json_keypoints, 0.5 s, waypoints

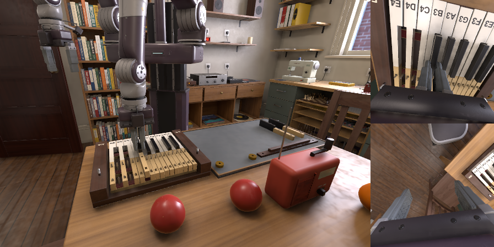R 347 -221 296, 0 0 -100, 0 100 0, 94. L 438 121 79, 0 0 -100, -63 78 0, 10. Base. Camera 861 391 341, -90 -25 -36, -27 96 1
{"right": {"points": [347.3, -220.6, 416.1, 347.2, -277.7, 296.2, 347.1, -163.7, 296.1]}, "left": {"points": [437.3, 120.8, 198.7, 428.3, 133.2, 78.7, 447.3, 109.6, 78.7]}, "base": [0.0, 0.0, 0.000]}

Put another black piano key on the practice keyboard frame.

{"right": {"points": [347.8, -220.2, 416.2, 347.7, -277.3, 296.3, 347.7, -163.3, 296.2]}, "left": {"points": [437.4, 120.8, 184.7, 431.4, 129.3, 64.7, 444.3, 113.5, 64.7]}, "base": [0.2, 0.2, -0.001]}
